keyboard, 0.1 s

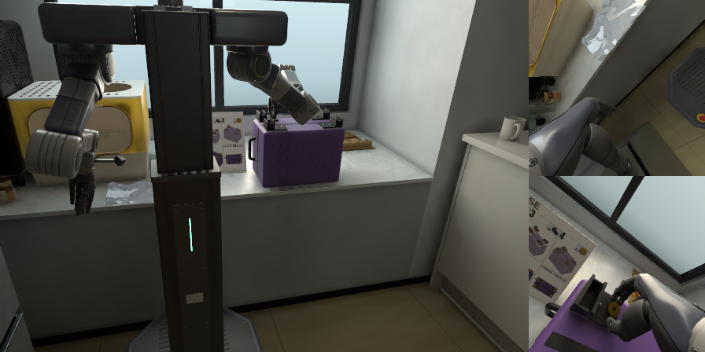R 55 429 1644, -2 100 -1, -19 0 98, 29, tips 15 25 124, 24 69 125, 6 68 125, -10 39 65, -22 39 59. L -548 579 983, -13 86 -49, 28 -44 -85, 96, tips 15 12 123, 21 -106 124, 4 -106 125, -13 -107 122, -28 -104 102. Base. Camera 1392, 1 41 91, 100 -3 0

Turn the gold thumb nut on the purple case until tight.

R> d1 q7
